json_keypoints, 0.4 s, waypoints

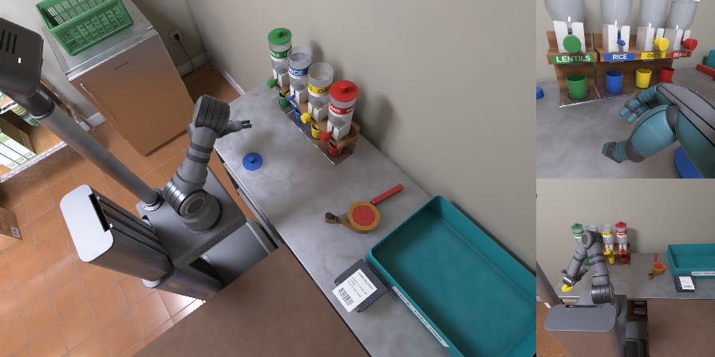R 391 255 98, 53 43 -73, 71 -70 11, 39, tips 13 13 105, 18 65 105, 3 65 105. Base. Camera 133 -492 1082, 17 42 -89, 81 -58 -12
{"arm": {"points": [327.0, 203.7, 185.6, 369.5, 275.6, 94.4, 411.6, 234.3, 100.8], "thumb": [12.7, 13.2, 104.6], "index": [18.0, 65.2, 105.3], "middle": [3.3, 65.1, 105.0]}, "base": [0.0, 0.0, 0.000]}

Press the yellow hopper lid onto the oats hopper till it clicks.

{"arm": {"points": [304.6, 305.4, 178.0, 294.3, 355.7, 65.6, 348.5, 331.0, 65.3], "thumb": [12.4, 12.8, 104.6], "index": [17.9, 65.0, 105.3], "middle": [3.6, 65.2, 105.0]}, "base": [-0.1, 0.0, 0.000]}
